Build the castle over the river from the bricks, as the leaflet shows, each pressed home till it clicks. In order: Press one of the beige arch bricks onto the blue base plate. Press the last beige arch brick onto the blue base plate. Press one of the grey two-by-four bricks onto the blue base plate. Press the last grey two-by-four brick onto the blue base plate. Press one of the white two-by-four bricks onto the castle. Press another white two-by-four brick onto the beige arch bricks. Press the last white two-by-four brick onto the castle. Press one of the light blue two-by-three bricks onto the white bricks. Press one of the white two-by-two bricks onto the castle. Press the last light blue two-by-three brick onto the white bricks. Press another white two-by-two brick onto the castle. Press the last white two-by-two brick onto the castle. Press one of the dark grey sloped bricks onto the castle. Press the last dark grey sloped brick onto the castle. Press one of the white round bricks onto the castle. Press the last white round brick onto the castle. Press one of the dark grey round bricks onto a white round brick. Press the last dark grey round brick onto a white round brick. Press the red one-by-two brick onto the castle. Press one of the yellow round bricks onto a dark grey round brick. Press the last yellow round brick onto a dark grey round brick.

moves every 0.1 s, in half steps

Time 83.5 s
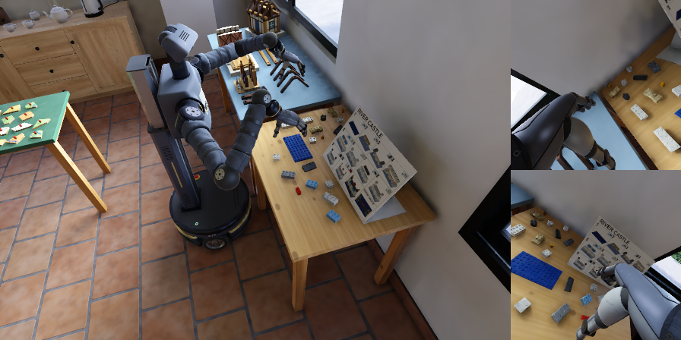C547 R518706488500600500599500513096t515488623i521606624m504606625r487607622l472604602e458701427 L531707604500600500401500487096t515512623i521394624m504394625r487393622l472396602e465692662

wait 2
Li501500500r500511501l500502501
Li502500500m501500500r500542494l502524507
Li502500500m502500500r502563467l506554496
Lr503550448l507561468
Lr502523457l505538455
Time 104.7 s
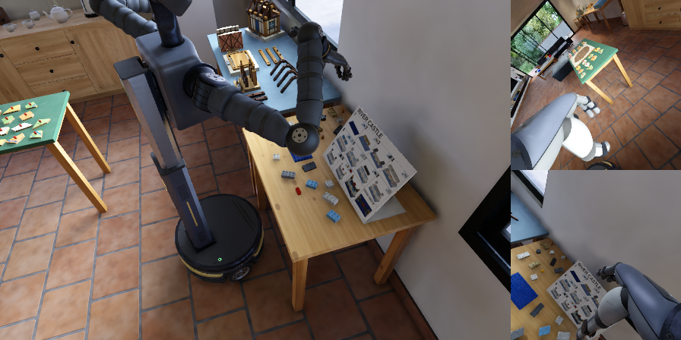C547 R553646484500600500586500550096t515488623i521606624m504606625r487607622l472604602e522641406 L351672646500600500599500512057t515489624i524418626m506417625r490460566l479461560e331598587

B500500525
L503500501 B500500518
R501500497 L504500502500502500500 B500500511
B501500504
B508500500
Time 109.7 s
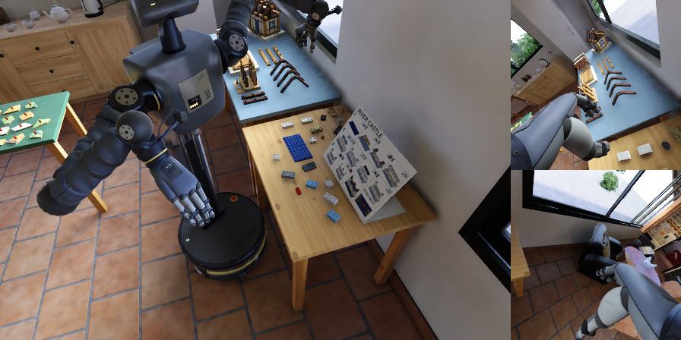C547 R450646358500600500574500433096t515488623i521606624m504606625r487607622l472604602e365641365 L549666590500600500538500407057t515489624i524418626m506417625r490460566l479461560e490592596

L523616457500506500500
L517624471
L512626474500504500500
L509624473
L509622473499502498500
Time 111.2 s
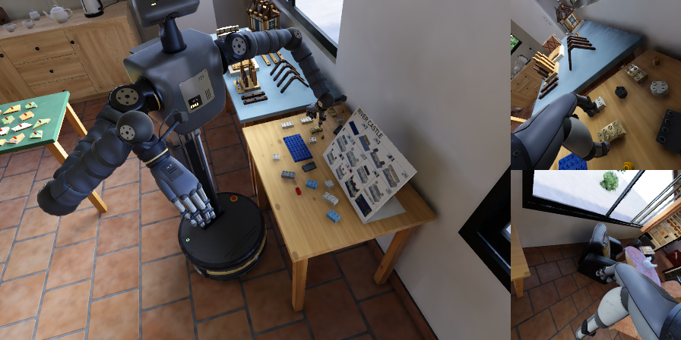C547 R450646358500600500574500433096t515488623i521606624m504606625r487607622l472604602e365641365 L561753565500600500529500404057t515489624i524418626m506417625r490460566l479461560e528648577

hold
hold
L500500500
L500504500
L499518498
L499532498
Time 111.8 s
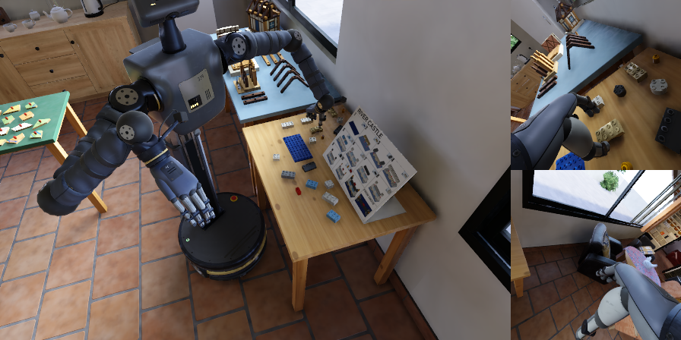C547 R450646358500600500574500433096t515488623i521606624m504606625r487607622l472604602e365641365 L561756565500600500529500404057t515489624i524418626m506417625r490460566l479461560e528650577

L500544500
L502548499
L500542500e505530478
L500534500e506524480
L500524500
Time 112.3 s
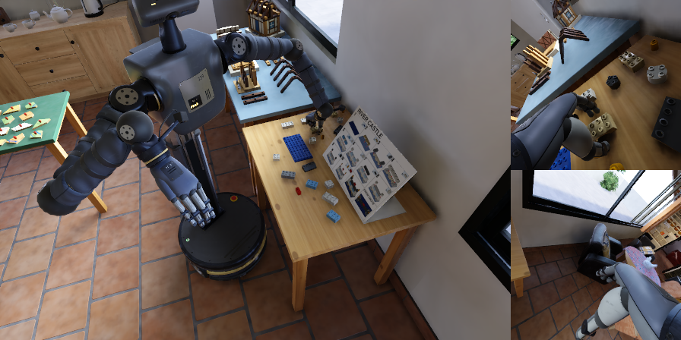C547 R450646358500600500574500433096t515488623i521606624m504606625r487607622l472604602e365641365 L561766565500600500529500404057t515489624i524418626m506417625r490460566l479461560e529657572

L499518498500502500500
L499520498
Lm501500501
hold
Li501499500
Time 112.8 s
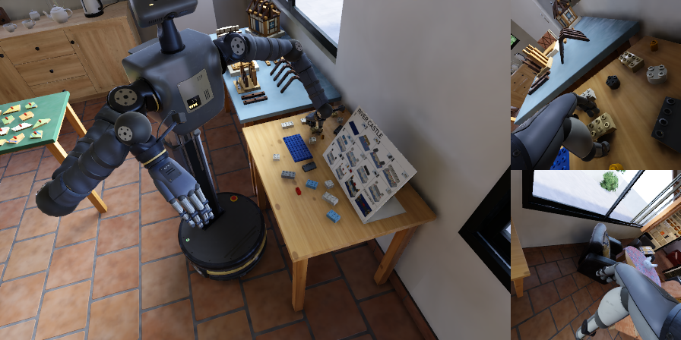C547 R450646358500600500574500433096t515488623i521606624m504606625r487607622l472604602e365641365 L561767565501600501529500404057t515489624i523418625m506417625r490460566l479461560e529658571

L500518500t500495501i500504500m500504501
L500510500t500494500i500505500
L501502497m500505500
L501494497t500495500i500505500m500505500
L501490497t500496500i500505500m500505500
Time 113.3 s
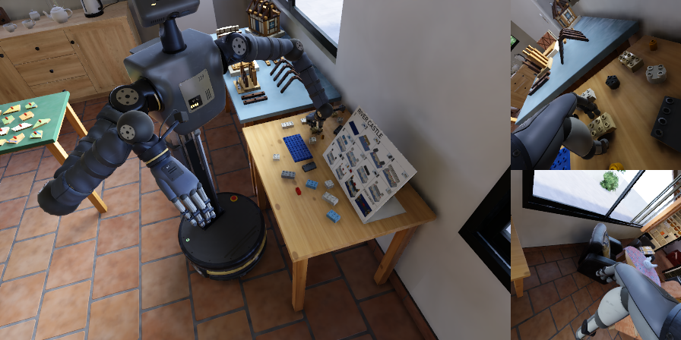C547 R451646358500600500574500433096t515488623i521606624m504606625r487607622l472604602e365641365 L561766565500600500528500404046t515484624i524424625m506422625r490460566l479461560e529657572

L500486500t500496500i500505500m500505500
L497490499t500496500i500505500m500505500
L498494501t500496500i500505500m500505500
Lt500496500i500505500m500505500
Lt500496500i500505500m500505500
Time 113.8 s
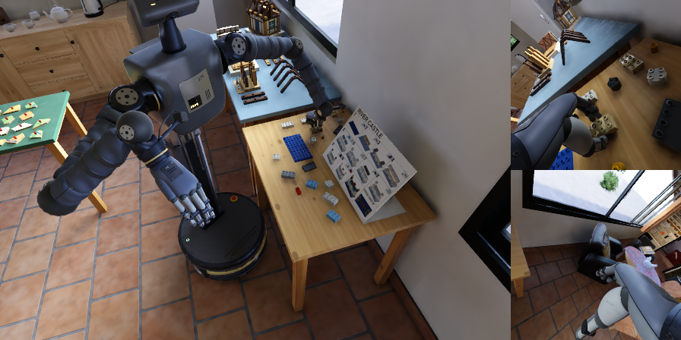C547 R450646358500600500574500433096t515488623i521606624m504606625r487607622l472604602e365641365 L561764565500600500528500404033t516479624i524432625m506430625r490460566l479461560e529656573

Lt500496500i500505500m500505500
Lt500495500i500503500m500505500
Lt500501500i500500499m500505500
Lt500497499i500503499m500501499
Lt500491498i499505499m500502499r500499499l500500499
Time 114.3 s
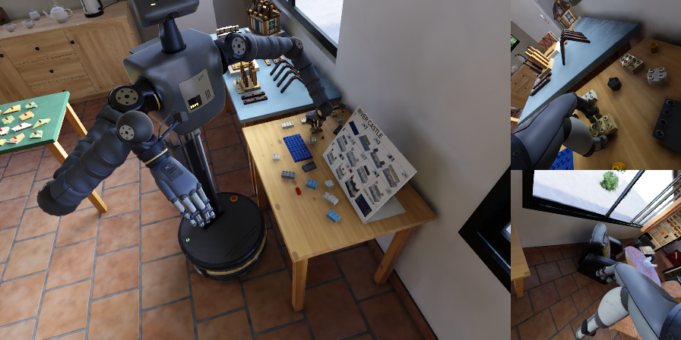C547 R450646358500600500574500433096t515488623i521606624m504606625r487607622l472604602e365641365 L561764565500600500528500404030t515479625i524434625m506435626r490460566l479461560e529656573

Lt501484497i499507499m500504498r500500497l501500497
Lt501484496i499508498m500506497
L500498500m500507498r500500497l501499497
L497484499500502500500i499509498r500500497l501500497
L490468499500506500500l500500498
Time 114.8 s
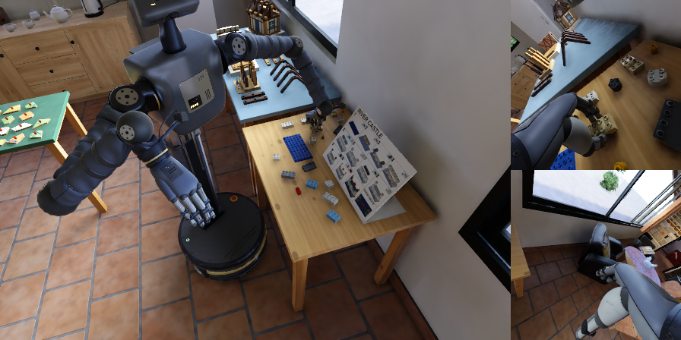C547 R450646358500600500574500433096t515488623i521606624m504606625r487607622l472604602e365641365 L560762565500600500527500404027t515476624i524435626m507434625r490460561l479461555e529655573

L462456495500526500500r500500497l500500498
L431454491500546500500
L409470486500562500500t502485497r500499497l500499498
L406488478500570500500
L417500465498574501500
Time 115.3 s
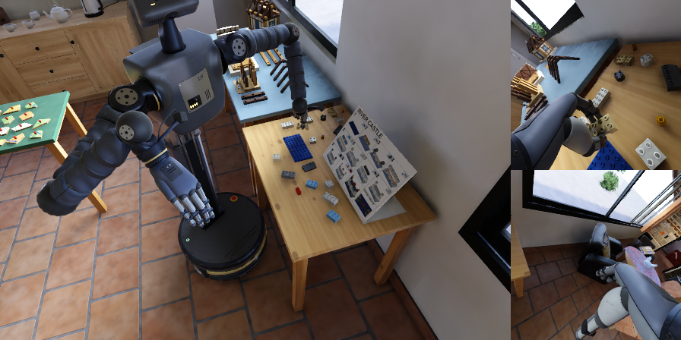C547 R450646358500600500574500433096t515488623i521606624m504606625r487607622l472604602e365641365 L543754562500600501484501401027t515477624i524435626m507434625r490459558l478460553e526644582

L435504456498574501500r500499499l500499498
L453506442500574500500
L470504432500574500500
L487504419500574500500r499499499
L504504411500572500500
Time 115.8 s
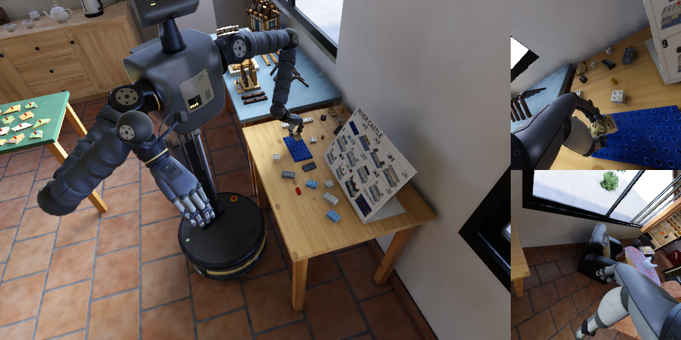C547 R450646358500600500574500433096t515488623i521606624m504606625r487607622l472604602e365641365 L531756543500600500420500440027t515477624i524435626m507434625r490458556l478459551e525649581

L516506408500566500500e511524479
L519508417500556500500
L516514443499540498500
L509516469497522499500
L504510488498510501500
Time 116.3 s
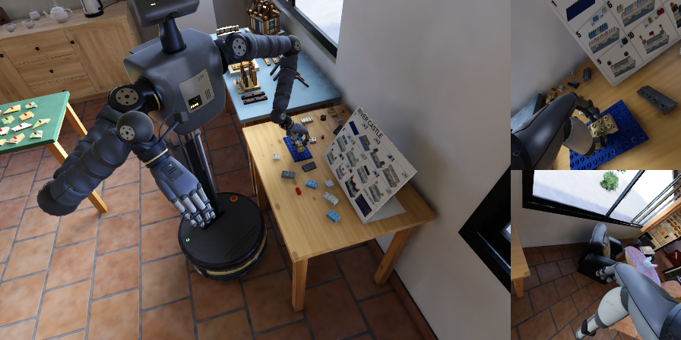C547 R450646358500600500574500433096t515488623i521606624m504606625r487607622l472604602e365641365 L535759527500600500403500475027t515477624i524435626m507434625r490458556l478459551e527655576

L501504497
hold
hold
L501502497500496496500
L501504494499494494500
L501510497
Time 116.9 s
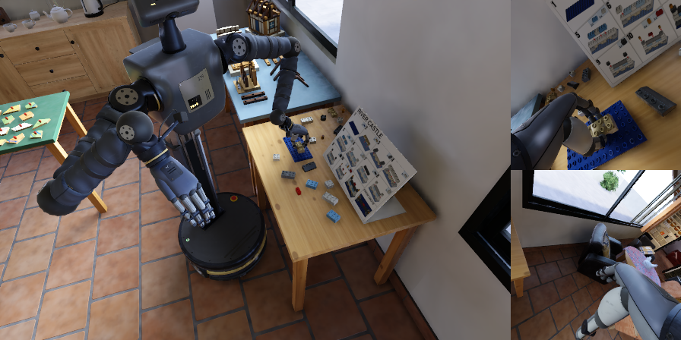C547 R450646358500600500574500433096t515488623i521606624m504606625r487607622l472604602e365641365 L535759526502600500404502473027t515477624i524435626m507434625r490458556l478459551e527657575

L500514500
L500516500
L500512500
hold
hold
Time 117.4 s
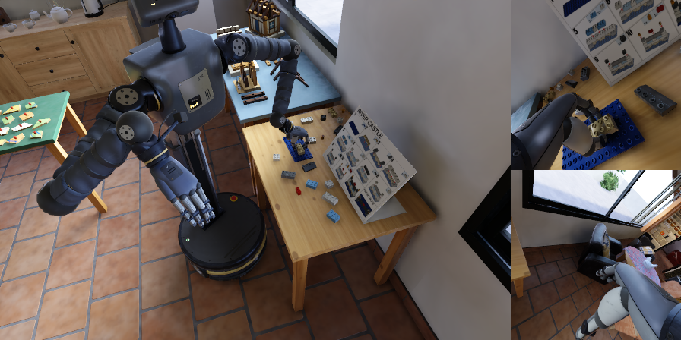C547 R450646358500600500574500433096t515488623i521606624m504606625r487607622l472604602e365641365 L535762526502600500404502473027t515476624i524435626m507434625r490458556l478459551e527659574

hold
L498508501t503482496i498510497m499508497r500499500
L497514499t504473492i498515495m499512495
L497518499t504471491
L497522499500500500500t504470490i498516494m499513495
L500518500
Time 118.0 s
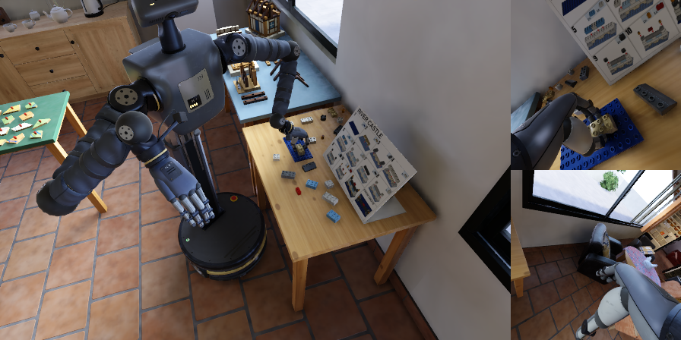C547 R450646358500600500574500433096t515488623i521606624m504606625r487607622l472604602e365641365 L535764526503600500404503473026t515476624i524436625m506435625r490457556l478459551e526660574

L501514502t503470490i498515495m500513495
L501508502
L498502501
L500502500
hold
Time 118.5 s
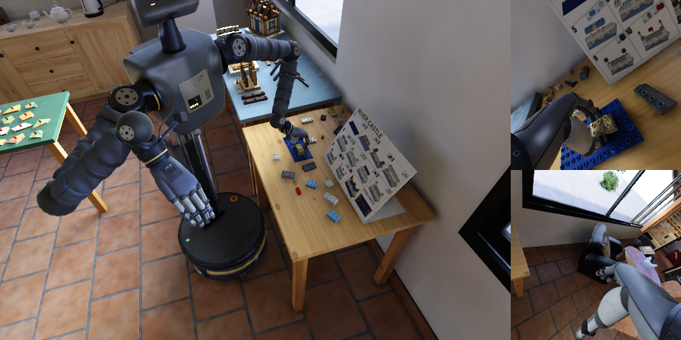C547 R450646358500600500574500433096t515488623i521606624m504606625r487607622l472604602e365641365 L535763526503600499404503473026t515476624i524436625m507435624r490457556l478459551e526660574

hold
hold
L500502500t502477494i498511497m499510497
L500500500t501492499i499504499m500503499
Lt500501500i500499500m500499500
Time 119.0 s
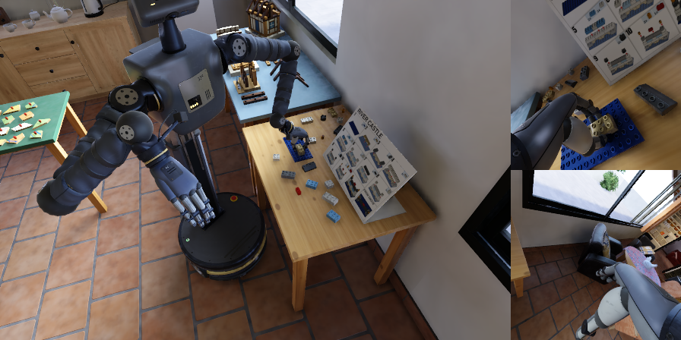C547 R450646358500600500574500433096t515488623i521606624m504606625r487607622l472604602e365641365 L536763526503600500404503473028t515477625i524435625m507435625r490457556l478459551e526660574

L500498500t500502500i500498500m500498500
L500484500t500503500i500497500m500497500
L503464505t500503500i500496500m500496500
L518438524t500510500i500487500m500488500r500501502l500500503
L534424547t500510500i500485500m500486500r500502506l500501503
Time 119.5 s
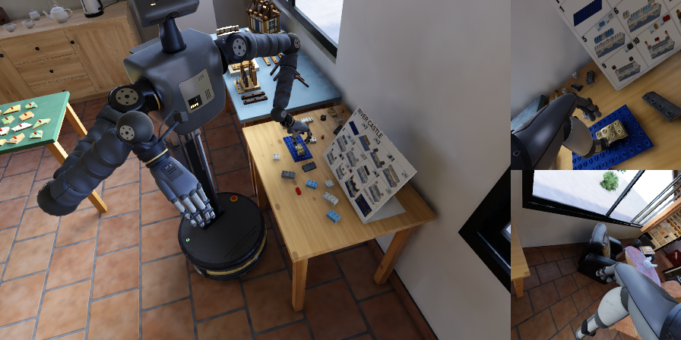C547 R450646358500600500574500433096t515488623i521606624m504606625r487607622l472604602e365641365 L537756528503600500404503473039t515483625i524428626m507428625r490457557l478459551e526653578

L554442575500498500500r500501505l501502506
L570470598t500503500l501501504
L580488610501498502500i499499500r500500502l500500503
L581492612r500500502l500500502
L581492612499498503500t500499500r500500502
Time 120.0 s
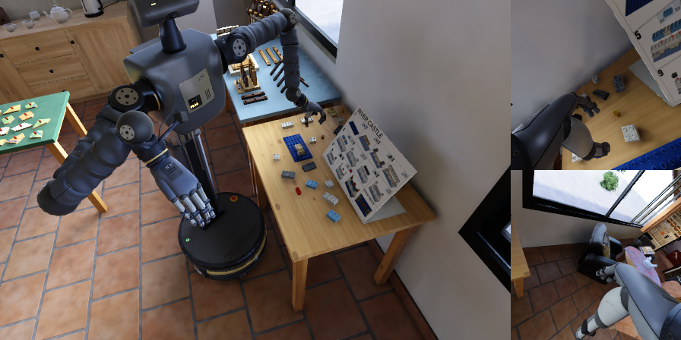C547 R450646358500600500574500433096t515488623i521606624m504606625r487607622l472604602e365641365 L555747553502600500404502472058t515490625i524417625m507418625r490459563l478460557e523631587

L581490612r500500502
L580492610500498500500l501500501
L579494609
L579498609r500501501
L578502607501498502500
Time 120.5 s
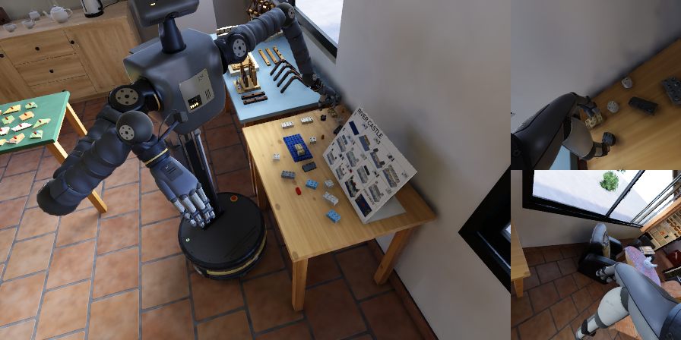C547 R450646358500600500574500433096t515488623i521606624m504606625r487607622l472604602e365641365 L579745586501600500404501471057t515489625i523417625m507418625r490459565l479460559e521626588

L567518593r500501501
L554532572
L531536542
L512530516
L502518503
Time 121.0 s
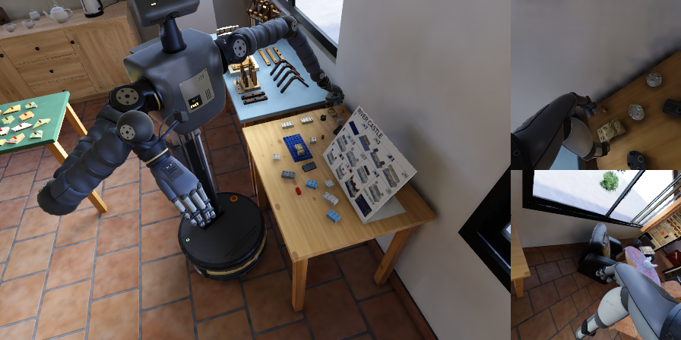C547 R450646358500600500574500433096t515488623i521606624m504606625r487607622l472604602e365641365 L589753600500600500405500470057t515489625i523417625m507418625r490460566l479460559e524637585

hold
hold
hold
L502522499t500496500i500504500m500504500
L502544499i500505500m500505500
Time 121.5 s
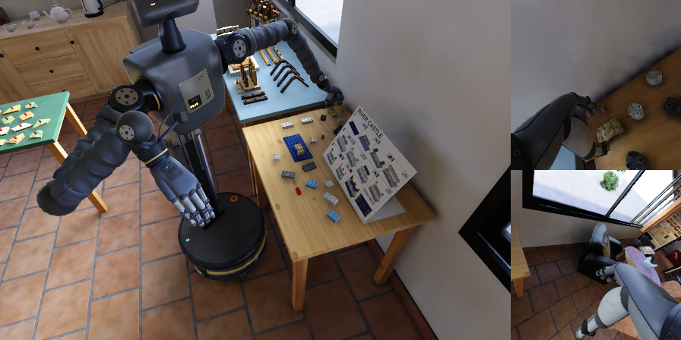C547 R450646358500600500574500433096t515488623i521606624m504606625r487607622l472604602e365641365 L589756600500600500405500470053t515487625i523419625m507419625r490460566l479460559e524640584

L501550497t500496500i500505500
L500538500t500496500i500505500m500505500
L498526501t500496500i500505500m500505500
L498516501t500496500i500505500m500505500
L500508500t500496500i500505500m500505500
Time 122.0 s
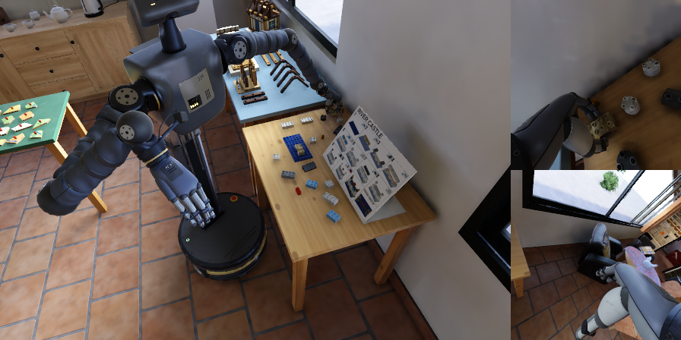C547 R450646358500600500574500433096t515488623i521606624m504606625r487607622l472604602e365641365 L589764600500600500405500470041t515482625i523427625m507427625r490460566l479460559e524650582

Lt500495500i500505500m500504500
L500500500t500495500i500505500m500505500
Lt499495500i500505500m500504500
Lt499495500i500505500m500504500
Lt500499500i500501500m500502501
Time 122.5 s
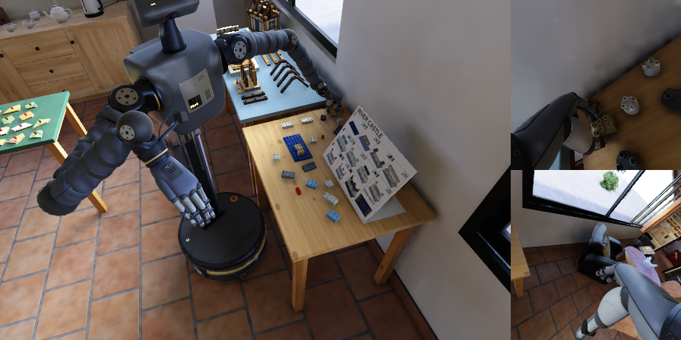C547 R450646358500600500574500433096t515488623i521606624m504606625r487607622l472604602e365641365 L589764600500600500405500470029t515477625i524433626m507432625r490460566l479460559e524650582

Lt501493498i500502499m500502499
Lt501487497i499505498m499504498r500500497l500500498
Lt502484496i499507498m499506497
Li499508498r500500497l501500497
Lm500507498r500500497
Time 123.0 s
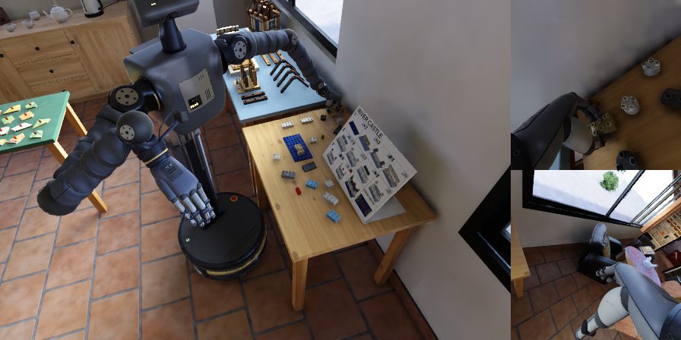C547 R450646358500600500574500433096t515488623i521606624m504606625r487607622l472604602e365641365 L589764600500600500405500470027t515475624i523433625m506433625r490460563l479460557e524650582

Lt501486497l501499498
Lr500500497l500500498
L501500497
Lr500499497l500500498
hold
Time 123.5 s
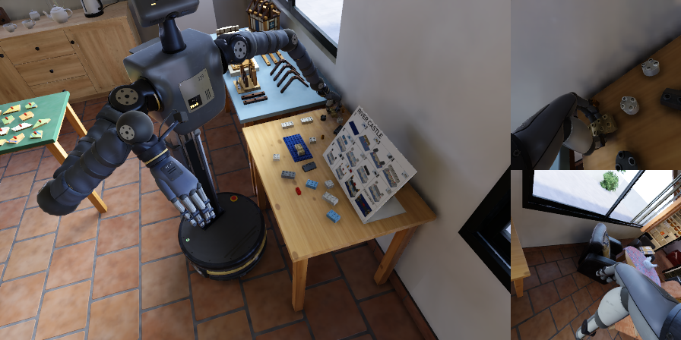C547 R450646358500600500574500433096t515488623i521606624m504606625r487607622l472604602e365641365 L589765599500600500405500470027t515475624i523434625m506433625r490460559l479460553e524650582

L500498500
Lr500499498l500499498
L500490500
L498476497
L484460482r500499499l500499499
L458452458500502500500
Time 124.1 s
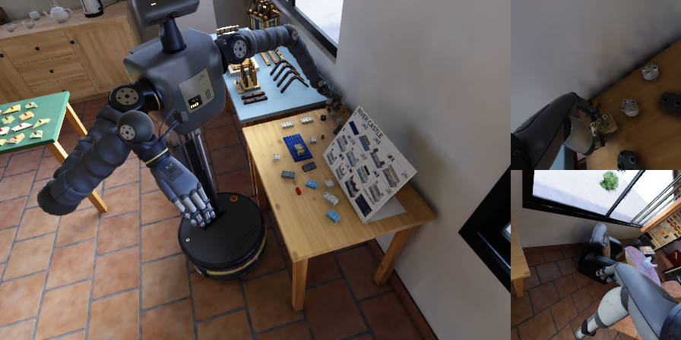C547 R450646358500600500574500433096t515488623i521606624m504606625r487607622l472604602e365641365 L588760598501600500405501470027t515475624i523434625m506433625r490458556l478459551e524644583

L430456437
L412474418
L405490408498502501500
L405498404498504501500
L405498404
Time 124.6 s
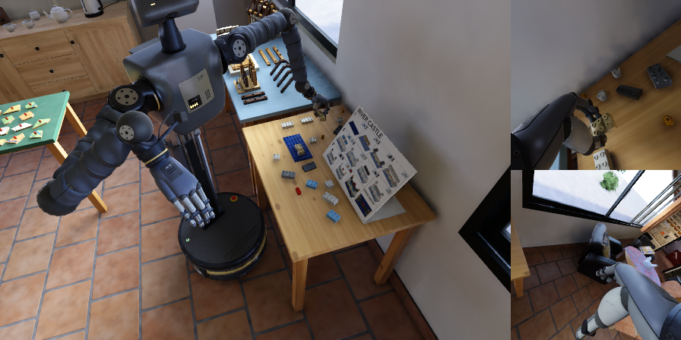C547 R450646358500600500574500433096t515488623i521606624m504606625r487607622l472604602e365641365 L568753579501600500404501471027t515475624i523434625m506433625r490458556l478458551e522630587

L405496404499504503500
L404496406
L404498406498502501500
L410502412498502501500
L421506422500502500500
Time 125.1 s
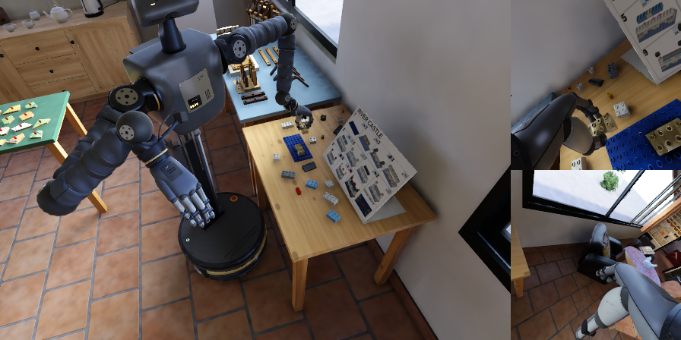C547 R450646358500600500574500433096t515488623i521606624m504606625r487607622l472604602e365641365 L540752551500600500404500474027t515475624i523434625m506433625r490458556l478458551e523636586

L440512441500502500500
L463516464
L482514483
L494508494
hold
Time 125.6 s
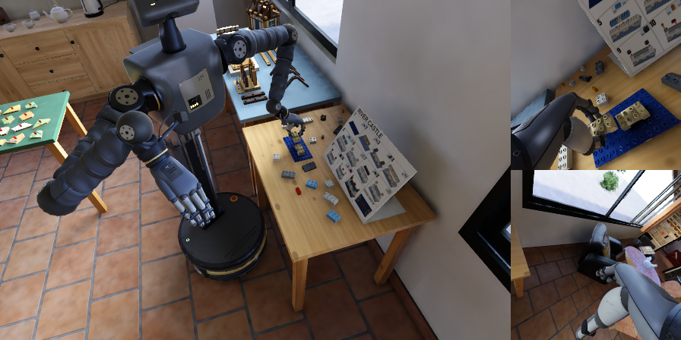C547 R450646358500600500574500433096t515488623i521606624m504606625r487607622l472604602e365641365 L531755542500600500403500475027t515475624i523434625m506433625r490458556l478458551e524646583

hold
L500500500
L500508500
L500524500503500501500
L499530498
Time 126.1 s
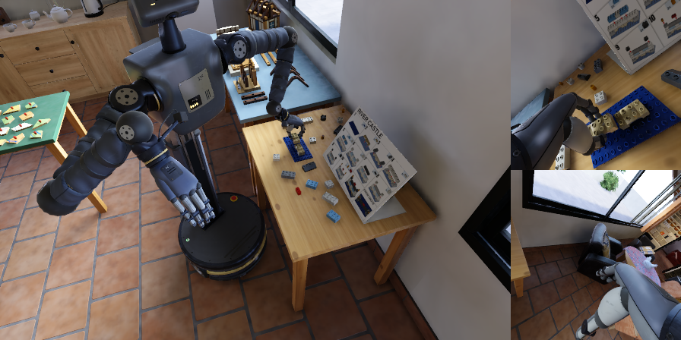C547 R450646358500600500574500433096t515488623i521606624m504606625r487607622l472604602e365641365 L531759542500600501403500475027t515475624i523434625m506433625r490458556l478458551e524648582

L500526496
L500520496e494520499
L501512497
L500506500t500485496r499499500
hold
hold
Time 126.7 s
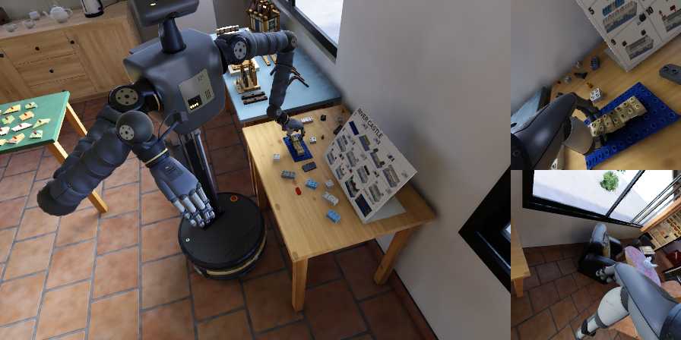C547 R450646358500600500574500433096t515488623i521606624m504606625r487607622l472604602e365641365 L531762541500600501403500475027t515475624i523434625m506433625r490457556l478458551e523652582

L500508500t500482496i499509498m500508497
L497514499499502498500t501473492i498514496m500512495l500500501
L497518499t502472491m499513495
L497520499t502471490i498515496m499513495
L501518502l501500500
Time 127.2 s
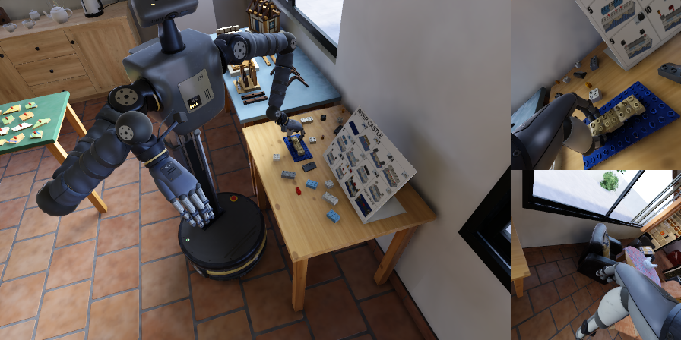C547 R450646358500600500574500433096t515488623i521606624m504606625r487607622l472604602e365641365 L531764541501600501403502475026t515475624i523434625m506434624r489457556l478458551e523654581

L504514502
L501508502
L500502500
L500502500
hold
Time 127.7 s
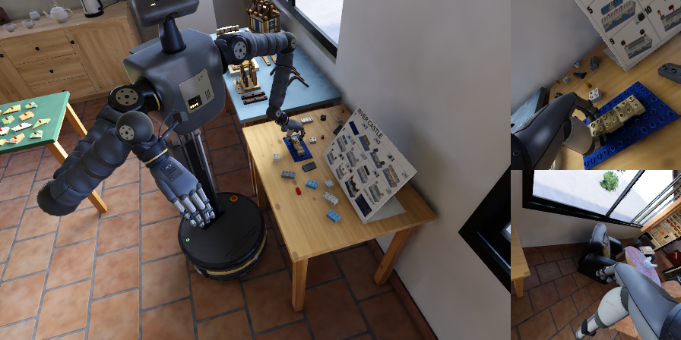C547 R450646358500600500574500433096t515488623i521606624m504606625r487607622l472604602e365641365 L531763541501600501403501475026t515475624i523434625m506434624r489457556l478458551e523653581

hold
hold
L500502500t502477493i499511497m500509497
L500500500t501492498i500504499m500503499
Lt500501500i500499500m500499500
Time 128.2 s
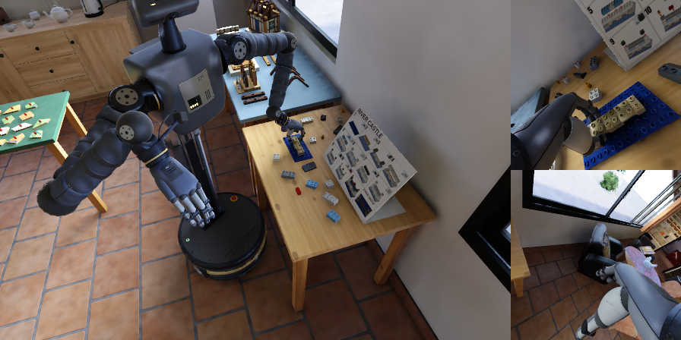C547 R450646358500600500574500433096t515488623i521606624m504606625r487607622l472604602e365641365 L531763541501600501403501475026t515475624i523434626m506434624r489457556l478458551e523653581

L500498500t500502500i500498500m500498500
L500486500t500503500i500497500m500497500
L500468496t500504500i500496500m500496500
L495442480500506500500t500510500i500488500m500488501r500502503l501502502
L490430457500512500500t500517500i500481500m500481501r500501503l500501503
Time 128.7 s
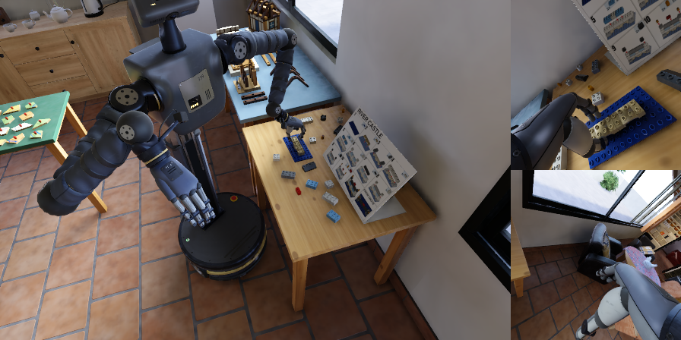C547 R450646358500600500574500433096t515488623i521606624m504606625r487607622l472604602e365641365 L531756539501600501403501477040t515482625i523427626m506427625r490458557l478459552e523649583

L482456426500520500500t500522500i500476500m500475501r500502507l501502505
L475492398500526500500t500518500i501481500m500481500l500501504
L471504381498530501500i501489499r500500504
L471500377498532501500r500500502l500500502
L470496380500532500500r500500502e508570445
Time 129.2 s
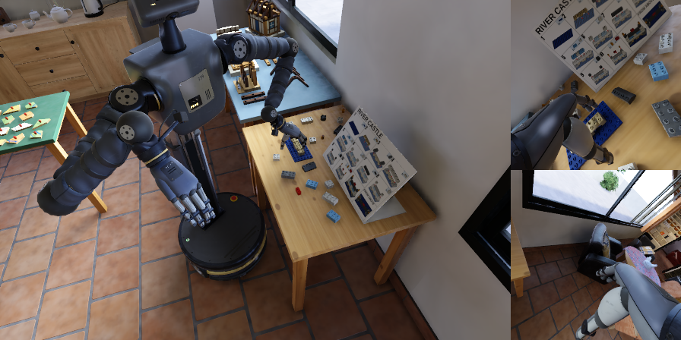C547 R450646358500600500574500433096t515488623i521606624m504606625r487607622l472604602e365641365 L524751513500600500400500501089t515505625i524401625m506402626r490459564l478460557e524660576

L469496382500530500500l501500502e510566437
L473500392498528501500
L476506409498524501500r500500501
L485512441500516500500
L491516470500508500500
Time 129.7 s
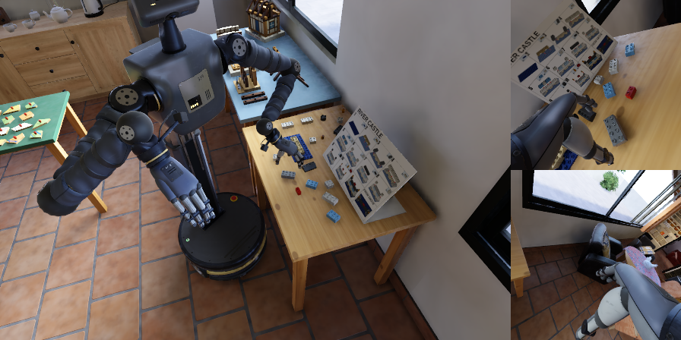C547 R450646358500600500574500433096t515488623i521606624m504606625r487607622l472604602e365641365 L518751488500600500403500523090t515505625i524401625m506401626r490459566l479461559e525675562

L495512489
hold
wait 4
L501500502
hold
hold
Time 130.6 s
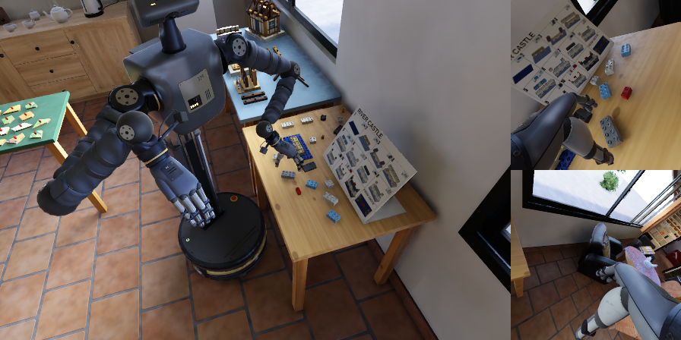C547 R450646358500600500574500433096t515488623i521606624m504606625r487607622l472604602e365641365 L517753486500600500403500525090t515505625i524401625m506401626r490459566l479461559e525676561

hold
L500522500t500496500i500506500m500504500
L500544500
L500548500t500496500i500506500m500504500
L500538500t500497500i500506500m500505500e497512488
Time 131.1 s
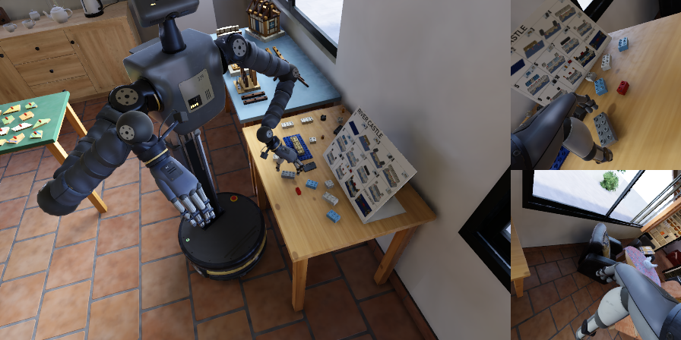C547 R450646358500600500574500433096t515488623i521606624m504606625r487607622l472604602e365641365 L517762486500600500403500525079t515501625i524408625m506406626r490459566l479461559e523679559

L500526500t500497500i500506500
L501516497t500497500i500506500m500505500
L499508498t500497500i500506500m500505500
Lt500497500i500506500m500505500
L501500502t500497500i500505500m500505500
